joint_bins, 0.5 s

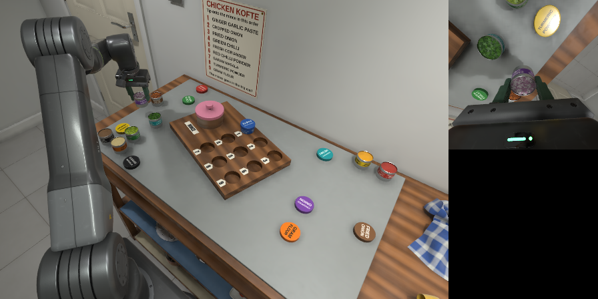R joints -52 59 48 -3 63 17, 557 516 101, 14 10 -99, -59 81 0, 49. Torso joints 493. Base. Camera 79 -293 701, 55 44 -71, 63 -78 0

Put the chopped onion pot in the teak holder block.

150 101 156 130 126 121 85 128 128 128 128
